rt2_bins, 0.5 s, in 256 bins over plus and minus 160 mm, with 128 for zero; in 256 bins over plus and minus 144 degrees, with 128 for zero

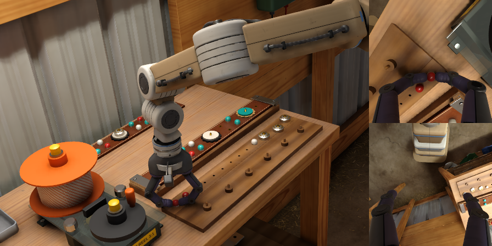R 284 17 303, 0 0 -100, 0 100 0, 126, tips 0 -74 146, 0 74 147. L 235 645 9, 0 0 -100, 34 94 0, 12, tips 0 16 129, 0 -13 129. Base. Camera -618 887 717, 83 -28 -49, -37 -92 -11

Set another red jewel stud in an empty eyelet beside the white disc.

0 128 128 128 128 128 128 0 128 128 128 128 128 128 131 125 145 128 128 127 255 128 126 128 128 130 128 128 128 128
